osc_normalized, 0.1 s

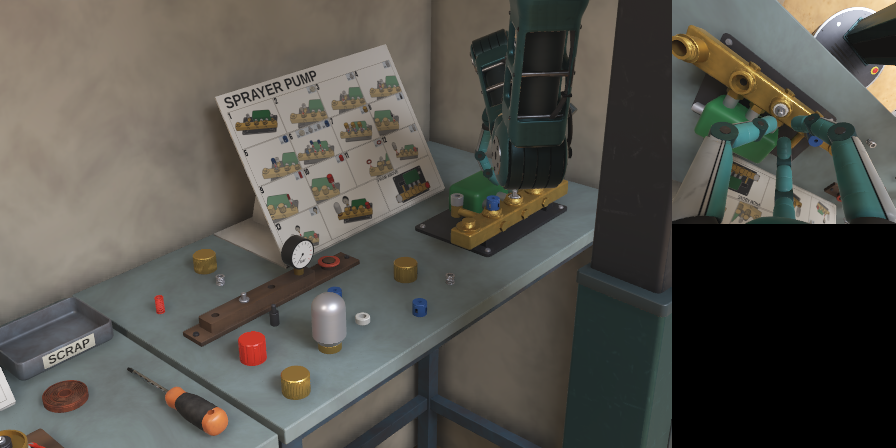R 318 -263 100, 0 0 -100, -18 98 0, 21, tips 0 -19 152, 16 9 152, -16 9 152. Base. Camera -550 897 707, 68 -59 -44, -67 -74 -3

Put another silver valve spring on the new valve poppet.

[0.055, 0.126, 0.023, -0.002, 0.000, 0.044, 0.63, 0.000, 0.000, 0.000, 0.000, 0.000, 0.000, 0.000, 0.000, 0.000, 0.000, 0.000, 0.000]
